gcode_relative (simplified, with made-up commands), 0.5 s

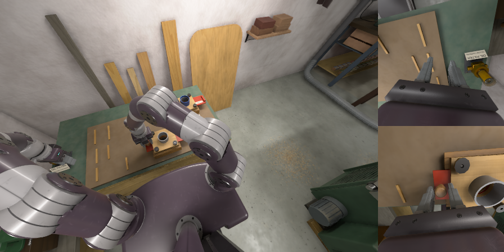R 392 86 937, 1 1 -100, 12 -99 -1, 36. L 406 466 994, 0 -1 -100, 37 93 0, 40. Base. Camera 7 -23 1620, 50 -20 -84, -37 -93 0

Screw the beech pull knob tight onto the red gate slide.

T1 G91 G1 X-0.2 Y0.5 Z0.0 A-0.2 B0.2 C14.1 S35.6
